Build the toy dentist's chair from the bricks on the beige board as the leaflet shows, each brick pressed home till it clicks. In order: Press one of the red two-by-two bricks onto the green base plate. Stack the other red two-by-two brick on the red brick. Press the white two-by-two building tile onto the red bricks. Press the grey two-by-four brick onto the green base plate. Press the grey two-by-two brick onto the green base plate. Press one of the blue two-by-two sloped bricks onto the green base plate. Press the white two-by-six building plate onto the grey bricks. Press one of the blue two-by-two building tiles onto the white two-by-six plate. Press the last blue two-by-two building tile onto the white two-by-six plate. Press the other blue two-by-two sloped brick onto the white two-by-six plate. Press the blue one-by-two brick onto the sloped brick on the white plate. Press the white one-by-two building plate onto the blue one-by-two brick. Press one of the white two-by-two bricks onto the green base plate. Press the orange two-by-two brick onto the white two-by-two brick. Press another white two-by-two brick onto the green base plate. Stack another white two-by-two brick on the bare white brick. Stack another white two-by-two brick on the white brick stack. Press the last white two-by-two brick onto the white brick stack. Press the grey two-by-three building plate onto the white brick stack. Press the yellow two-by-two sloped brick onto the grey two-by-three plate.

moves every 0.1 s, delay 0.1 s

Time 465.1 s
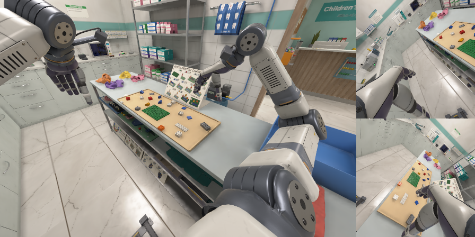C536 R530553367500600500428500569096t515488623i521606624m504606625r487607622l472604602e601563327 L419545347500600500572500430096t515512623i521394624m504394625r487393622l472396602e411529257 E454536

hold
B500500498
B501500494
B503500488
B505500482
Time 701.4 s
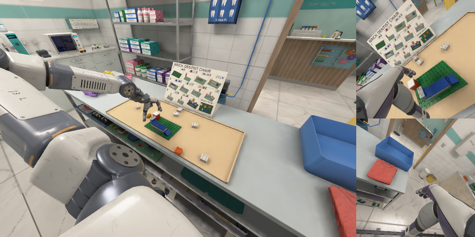C540 R634553179500600500579500562096t515488623i521606624m504606625r487607622l472604602e584562116 L466601384500600500440500420096t515512623i523395624m506394626r490460566l478461560e400519309 E552539

L536496471500529499500t500485501i501514501m500511500
L543497465500530499500t500489500i501511500m500511500
L547498463500530500500t500490500i500511500m500512500
L548499462500529500500t500488500i500510500m500512500
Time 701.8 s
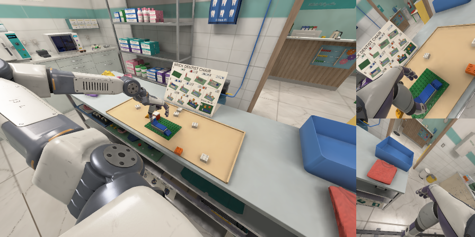C540 R634553179500600500579500562096t515488623i521606624m504606625r487607622l472604602e584562116 L480599372500600500413500450068t515493625i524413626m506409626r490460566l478461560e398528313 E552539

L547501462499529500500t500495500i500505500m500512500
L547502461499529500500t500497500i500505500m500505500
L547502462499530500500t500498500m500505500
L547503462500529500500t500497500
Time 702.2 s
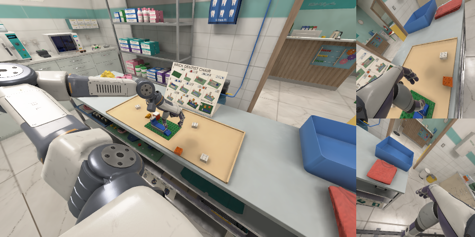C540 R634553179500600500579500562096t515488623i521606624m504606625r487607622l472604602e584562116 L499599357500600500401500488049t515485625i524422626m506421626r490460566l478461560e403536325 E552539

L548504462500529499500t500498499i500502499m500503499
L547506462500529499500t500491498i500506499m500505498r500500498l501499498
L546509462499529500500t500499500i500501500m501500500r500501500l501500500
L544513463499528500500i500498501m500498501r500500501
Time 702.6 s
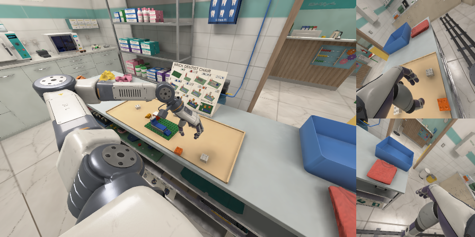C540 R634553180500600500579500562096t515488623i521606624m504606625r487607622l472604602e584562116 L520602339500600500406500533037t515479624i524427625m506426624r490460565l479461559e417552343 E552539

L536516471499518500500r500500501l500500501
L524517481i500499500m500499500
L511511490t500501500
L503504496
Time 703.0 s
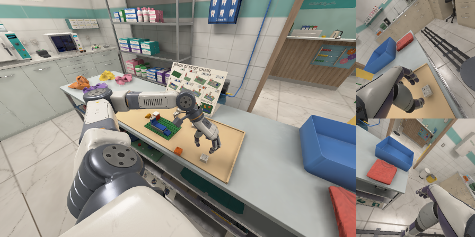C540 R634553179500600500579500562096t515488623i521606624m504606625r487607622l472604602e584562115 L530608331500600499412500548043t515482625i524424626m506424625r490460566l479461560e429564351 E552539

hold
hold
hold
L500514499500503500500
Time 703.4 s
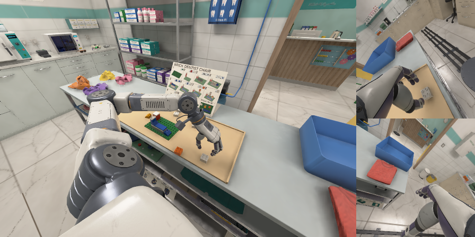C540 R634553179500600500579500562096t515488623i521606624m504606625r487607622l472604602e584562115 L531608330500600500412500548043t515482624i524424625m507424625r490460566l479461560e430564351 E552539

L500527498501505500500
L499531498500505500500
L500525500
L500517500
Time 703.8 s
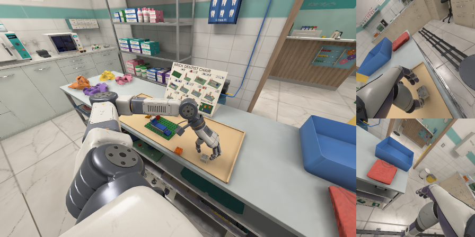C540 R634553179500600500579500562096t515488623i521606624m504606625r487607622l472604602e584562115 L531617330500600500415500552044t515482624i524424625m507424625r490460566l479461560e430567351 E552539

L500511500
hold
L500502500
hold
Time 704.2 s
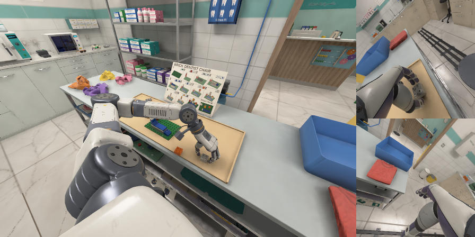C540 R634553179500600500579500562096t515488623i521606624m504606625r487607622l472604602e584562116 L531621330500600500415500552044t515482624i524424625m507424625r490460566l479461560e431567351 E552539

Lt500488500i500512500m500512500
hold
Lt500489500i500508500m500511500
Lt501491497i499504498m499502498r500500499l500500499
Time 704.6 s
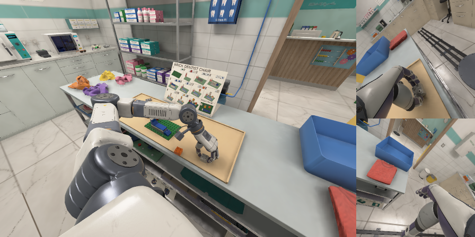C540 R634553179500600500579500562096t515488623i521606624m504606625r487607622l472604602e584562116 L531621330500600500415500552028t515476625i524432626m507432626r490460566l479461560e431567351 E552539

Lt502476492i498510496m499508495r500500497l500500497
Lt504465485i498516494m499514493
L500497500i498518494m499516493r500500497l501499497
L500491500t504465486i498520494m499518493r500500497
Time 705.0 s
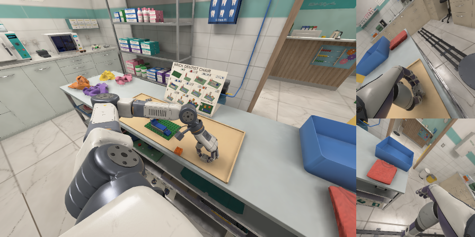C540 R634553179500600500579500562096t515488623i521606624m504606625r487607622l472604602e584562115 L531621330500600500415500552026t515472624i524432625m506432625r490460563l479461557e431567351 E552539

L498480503r500500497l501499498
L494468508t504465485r500500497l500500498
L493468510
L495482506t504466486m500516494r500499497l500500498
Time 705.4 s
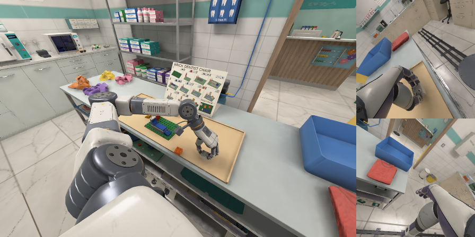C540 R634553179500600500579500562096t515488623i521606624m504606625r487607622l472604602e584562115 L529612332500600500415500552025t515473624i524433625m506433625r490460560l479460554e428564350 E552539

L499495502
hold
Lt504467487i497518494r500499498l500499498
L499500502500498500500
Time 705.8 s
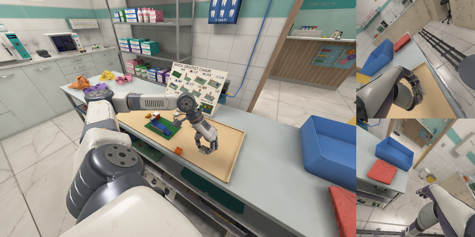C540 R634553179500600500579500562096t515488623i521606624m504606625r487607622l472604602e584562115 L529609333500600500415500553025t515473624i524433625m506432625r490459557l479459552e428563350 E552539

L492497510500488500500t503468488m499515494r499499499
L485495521500476500500
L476495532500470500500r499498499
L471497539500469499500
